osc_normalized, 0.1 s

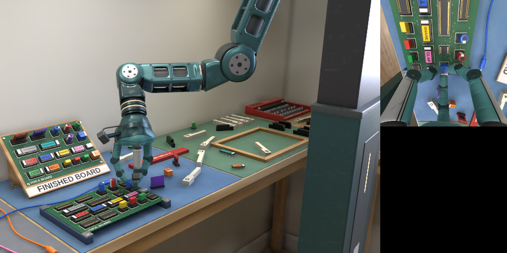R 281 315 47, 0 4 -100, 81 -59 -2, 12, tips 0 -14 153, 15 9 153, -9 5 151. Base. Camera -404 1022 469, 57 -77 -28, -80 -60 2

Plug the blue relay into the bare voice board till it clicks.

[-0.001, 0.002, -0.004, 0.000, 0.000, 0.000, 1.00, 0.000, 0.000, 0.000, 0.000, 0.000, 0.000, 0.000, 0.000, 0.000, 0.000, 0.000, 0.000]
